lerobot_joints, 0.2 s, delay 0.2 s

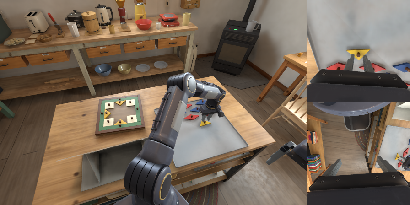R joints -46 24 -4 87 -13 83 45, 377 2 398, 0 0 -100, 0 100 0, 110. L joints 32 61 18 60 -41 59 70, 577 419 54, 0 0 -100, -96 29 0, 27. Torso joints 587. Base. Head 62 46. Camera 11 71 802, 33 61 -72, 88 -47 0
{"right_j1.pos": -45.6, "right_j2.pos": 23.7, "right_j3.pos": -4.2, "right_j4.pos": 87.4, "right_j5.pos": -13.3, "right_j6.pos": 82.7, "right_j7.pos": 44.8, "right_grip.pos": 100, "left_j1.pos": 32.1, "left_j2.pos": 60.6, "left_j3.pos": 18.0, "left_j4.pos": 60.0, "left_j5.pos": -40.5, "left_j6.pos": 58.9, "left_j7.pos": 70.1, "left_grip.pos": 24, "t1.pos": 586.9, "forward.pos": 0.0, "left.pos": 0.0, "turn_left.pos": 0.0, "pan.pos": 61.7, "tilt.pos": 46.0}

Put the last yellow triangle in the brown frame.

{"right_j1.pos": -45.6, "right_j2.pos": 23.7, "right_j3.pos": -4.2, "right_j4.pos": 87.4, "right_j5.pos": -13.3, "right_j6.pos": 82.7, "right_j7.pos": 44.8, "right_grip.pos": 100, "left_j1.pos": 32.3, "left_j2.pos": 63.2, "left_j3.pos": 17.1, "left_j4.pos": 59.0, "left_j5.pos": -40.9, "left_j6.pos": 56.9, "left_j7.pos": 70.1, "left_grip.pos": 24, "t1.pos": 586.9, "forward.pos": -0.1, "left.pos": 0.1, "turn_left.pos": 0.0, "pan.pos": 61.7, "tilt.pos": 46.0}
